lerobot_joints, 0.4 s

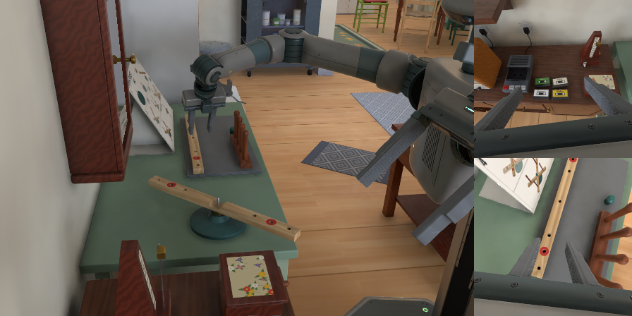R joints 96 37 -99 84 -108 97 115, 726 -357 134, 15 -41 -90, -94 -35 1, 52. L joints 62 112 -14 139 100 -87 -124, 360 499 408, 65 20 -73, 31 -95 2, 128. Torso joints 581. Base. Camera 555 1034 743, 3 -89 -46, -100 -4 1
{"right_j1.pos": 96.2, "right_j2.pos": 37.2, "right_j3.pos": -98.6, "right_j4.pos": 83.9, "right_j5.pos": -107.7, "right_j6.pos": 97.1, "right_j7.pos": 114.9, "right_grip.pos": 40, "left_j1.pos": 62.3, "left_j2.pos": 111.5, "left_j3.pos": -14.3, "left_j4.pos": 139.0, "left_j5.pos": 100.3, "left_j6.pos": -87.3, "left_j7.pos": -123.8, "left_grip.pos": 100, "t1.pos": 580.9, "forward.pos": 0.0, "left.pos": 0.0, "turn_left.pos": 0.0}

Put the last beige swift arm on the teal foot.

{"right_j1.pos": 92.4, "right_j2.pos": 38.7, "right_j3.pos": -99.9, "right_j4.pos": 70.9, "right_j5.pos": -111.8, "right_j6.pos": 92.3, "right_j7.pos": 111.1, "right_grip.pos": 40, "left_j1.pos": 62.3, "left_j2.pos": 111.5, "left_j3.pos": -14.3, "left_j4.pos": 139.0, "left_j5.pos": 100.3, "left_j6.pos": -87.3, "left_j7.pos": -123.8, "left_grip.pos": 100, "t1.pos": 581.0, "forward.pos": 0.0, "left.pos": -0.2, "turn_left.pos": 0.0}
